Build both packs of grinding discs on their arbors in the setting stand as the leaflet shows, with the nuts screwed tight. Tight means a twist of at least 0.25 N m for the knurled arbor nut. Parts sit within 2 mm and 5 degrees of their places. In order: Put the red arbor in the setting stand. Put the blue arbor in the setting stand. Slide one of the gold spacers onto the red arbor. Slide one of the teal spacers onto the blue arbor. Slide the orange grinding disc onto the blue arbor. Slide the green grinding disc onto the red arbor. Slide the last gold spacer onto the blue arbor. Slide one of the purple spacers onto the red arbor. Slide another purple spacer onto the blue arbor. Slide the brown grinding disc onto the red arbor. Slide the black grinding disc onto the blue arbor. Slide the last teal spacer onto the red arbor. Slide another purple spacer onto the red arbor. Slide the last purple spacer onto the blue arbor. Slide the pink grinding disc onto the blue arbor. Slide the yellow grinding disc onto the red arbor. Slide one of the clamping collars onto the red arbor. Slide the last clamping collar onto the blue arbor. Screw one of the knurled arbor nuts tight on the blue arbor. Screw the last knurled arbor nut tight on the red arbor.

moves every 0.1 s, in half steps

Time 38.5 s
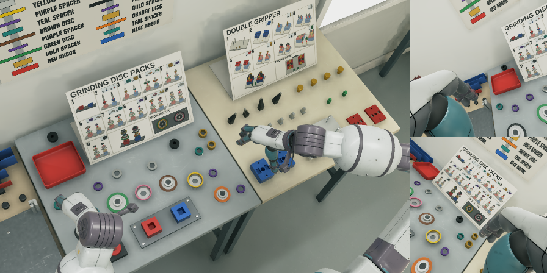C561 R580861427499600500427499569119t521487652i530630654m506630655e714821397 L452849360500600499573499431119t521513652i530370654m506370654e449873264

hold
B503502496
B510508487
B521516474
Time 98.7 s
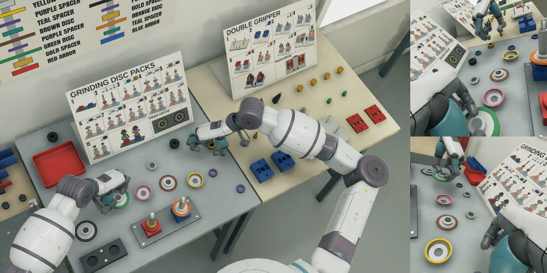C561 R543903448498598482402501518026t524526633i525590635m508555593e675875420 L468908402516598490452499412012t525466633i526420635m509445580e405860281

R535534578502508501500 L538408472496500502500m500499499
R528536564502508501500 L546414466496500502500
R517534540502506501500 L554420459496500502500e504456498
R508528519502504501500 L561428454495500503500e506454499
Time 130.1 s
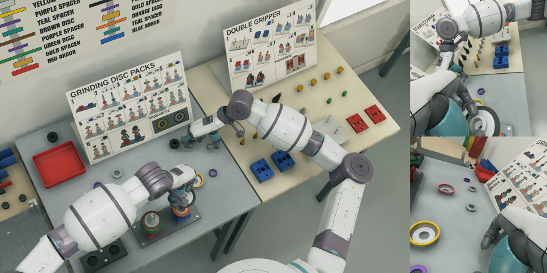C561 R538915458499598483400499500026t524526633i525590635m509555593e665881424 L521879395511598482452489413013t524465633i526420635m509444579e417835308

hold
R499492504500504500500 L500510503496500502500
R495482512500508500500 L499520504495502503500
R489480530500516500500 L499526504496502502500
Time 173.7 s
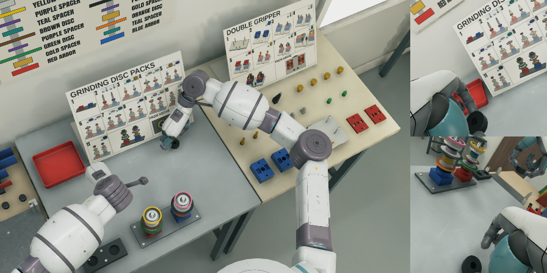C561 R514913464499600500436499423028t524524633i524592635m508554592e626866436 L458886401501600501561500420017t524468634i526417635m509444579e410833283

L599476465497460500500e526476578
L601478469497462500500e539462589
L603476476496462499500e549444592
L606478481494460501500e561434599
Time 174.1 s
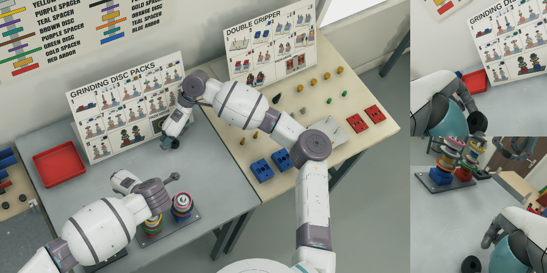C561 R514913464499600500436499423028t524524633i524592635m508554592e626866436 L481880394502600501583499444017t524468634i526417635m509444579e417825298

L608482485494460501500e576428603
L609484491496462502500e584430603
L605486495497462500500e585446601
L604490500497460500500e592456602
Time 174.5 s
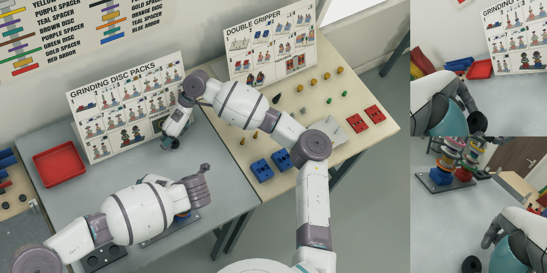C561 R514913464499600500436499423028t524524633i524592635m508554592e626866436 L500878392501600501594500465017t524468634i526417635m509444579e432812318

L599496506497460500500e595462596
L592502511496462499500e596464584
L576508511496466499500e586468565
L551512508497470500500e564480548
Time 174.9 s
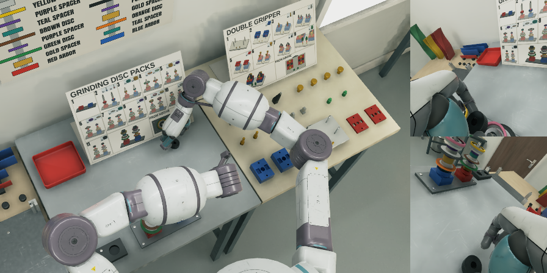C561 R514913464499600500436499423028t524524633i524592635m508554592e626866436 L518878393501600500600499492017t524468634i526417635m509444579e450805335

L527512504498478499500
R498500499
L502502501500498500500
L499498502500500500500
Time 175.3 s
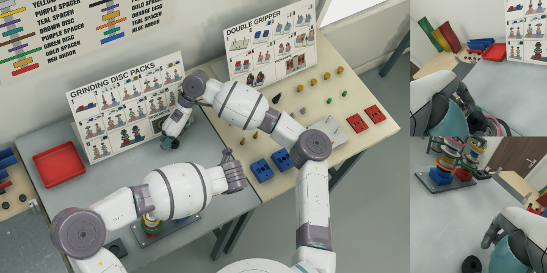C561 R514913464499600500436499423028t524524633i524592635m508554592e626866436 L522880394500600499600500502017t524468634i526417635m509444579e455804339

hold
hold
hold
R500504500 L500502500
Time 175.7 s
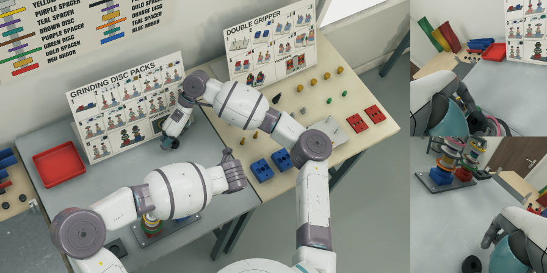C561 R514913464499600500436499423028t524524633i524592635m508554592e626866436 L522880394501600499600499502017t524468634i526417635m509444579e455804339

R500510500 L500504500
R500512500 L500506500
R500512500 L500504500
R500512500 L500504500
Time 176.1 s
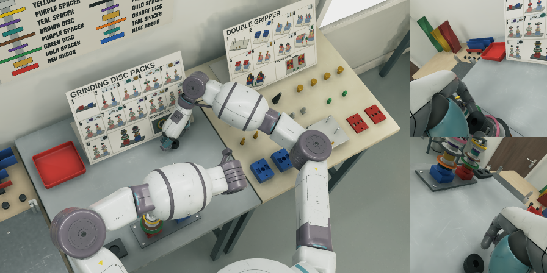C561 R514916464499600500436499423028t524524633i524592635m508554592e626867436 L522881394501600499600499502017t524468634i526417635m509444579e455805339

R500512500 L501504498
R500512500 L500504500
R500512500 L500506500
R500512500 L500508500
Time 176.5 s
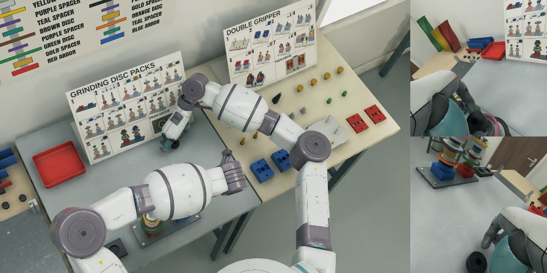C561 R514918464499600500436499423028t524524633i524592635m508554592e626868436 L522882394501600499600499502017t524468634i526417635m509444579e455805340

R500510500 L500510500
R500510500 L500510500
R500510500 L500512500
R500510500 L500512500
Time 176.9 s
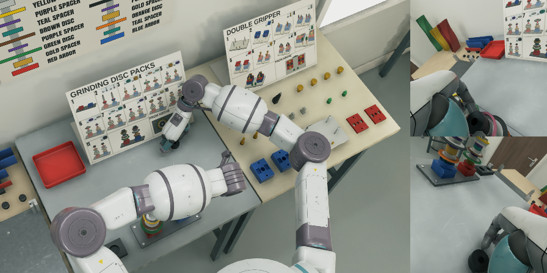C561 R514920464499600500436499423028t524524633i524592635m508554592e626870436 L522885394501600499600499502017t524468634i526417635m509444579e455807341

R500510500 L500508500
R500510500
hold
Lt502490496i501511496
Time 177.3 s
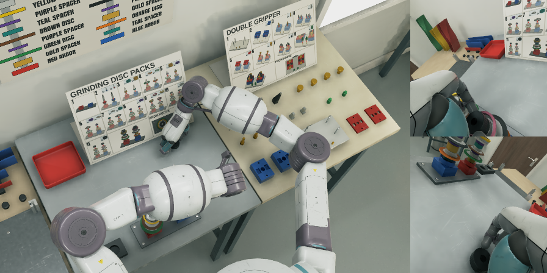C561 R514922464499600500436499423028t524524633i524592635m508554592e626871436 L522885394501600499600499502017t524468633i526417635m509444579e455807341

hold
hold
L499502502500546500500t502488496i502513496e474504478
L499502502500594500500t503484494i503517494
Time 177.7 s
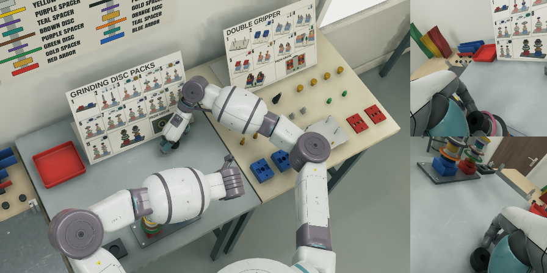C561 R515922464499600500436499423028t524524633i524592635m508554592e626871436 L522885395500600499598500481017t525468633i526417635m509444579e453807339

L497502500501616498500i503518493e414530435
L496502499501616498500t502483494
R499502502 L497502500501616498500e402552414
L500502503501612498500
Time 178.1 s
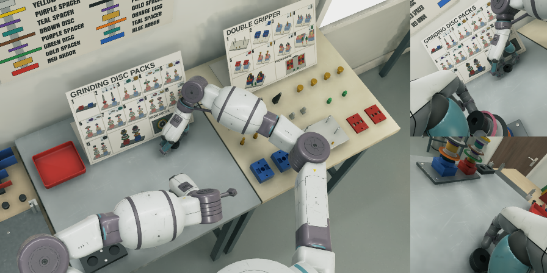C561 R514922464499600500436499423028t524524633i524592635m508554592e626871436 L521885395499600498553499415017t526468633i526417635m509444579e435815325

L500500503501606498500e411574416
L499502502501600496500e424576422
L499502502501594496500
L499502502501586496500
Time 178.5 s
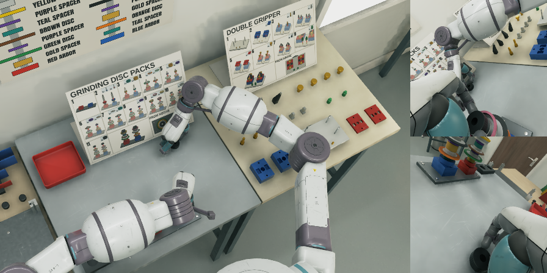C561 R514922464499600500436499423028t524524633i524592635m508554592e626871436 L521885395499600499486499401017t526468633i526418635m509444579e420828310

L500502503500582497500e465558466
L502502504500582497500
L503502503500582497500
L502502501500580497500
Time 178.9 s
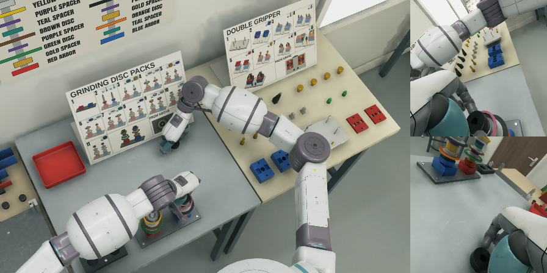C561 R514922464499600500436499423028t524524633i524592635m508554592e626871436 L521885396499600499440499420017t526468633i526418635m509444579e415840307

R500500500 L502502501500582497500
L503502503498584499500e509556543
L504502501498588499500
L504502501497596500500
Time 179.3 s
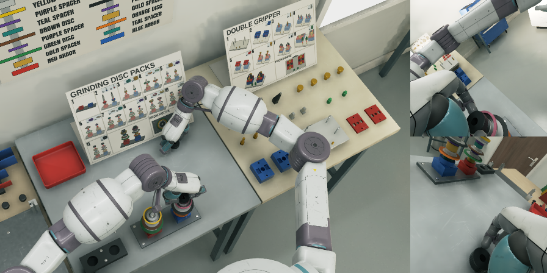C561 R514922464499600500436499423028t524524633i524592635m508554592e626870436 L522885396500600500405500468017t526468633i526418635m509444579e417852315

L503502500497606500500e548548593
L506504499497612500500t500483494e561534602
L506502499499616502500e571524605
L504502498499616502500e578510600
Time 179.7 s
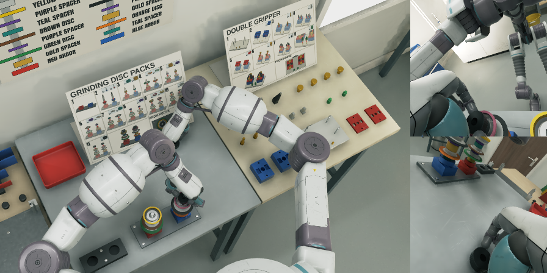C561 R514922464499600500436499423028t524524633i524592635m508554592e626871436 L523885396502600501415501553017t525468633i526417635m509444579e428860334

L503502497497618503500e580490592
L503502497499618504500e575432572
L503502497501618506500e571386553
Re500494500 L501502496501608506500e566368531
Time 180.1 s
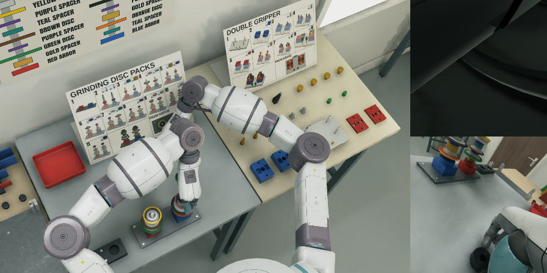C561 R514922464499600500436499423028t524524633i524592635m508554592e626871436 L523885395502600500482500598017t524468633i526418635m509444579e442849349

L500502497499598504500e564358514
L498502496500594503500e562354500
L498502496500598503500e564364491
L497502497500598503500e553392486
